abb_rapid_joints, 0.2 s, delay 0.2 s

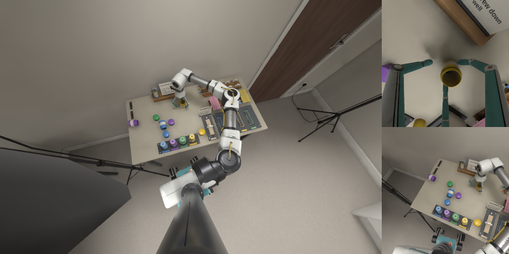R joints 83 40 -87 74 -95 86 -58, 619 -204 41, 0 1 -100, 3 -100 -1, 78, tips 0 -45 200, 39 23 199, -39 23 199. Torso joints 378. Camera 50 -31 1017, 32 -15 -93, -42 -91 0
MoveAbsJ [83.4,40.2,-87.4,73.6,-95.2,85.6,-58.2], vmax, fine, tool0;
g_MoveTo 77.6;
Set_thumb [0.0,-45.3,199.7];
Set_index [38.9,22.7,199.3];
Set_middle [-38.9,23.0,199.3];
Set_torso [377.6];

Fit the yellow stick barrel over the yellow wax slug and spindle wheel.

MoveAbsJ [84.1,41.8,-87.0,73.9,-94.7,86.5,-59.6], vmax, fine, tool0;
g_MoveTo 77.4;
Set_thumb [0.0,-44.9,199.7];
Set_index [39.1,22.7,199.2];
Set_middle [-38.2,22.7,199.6];
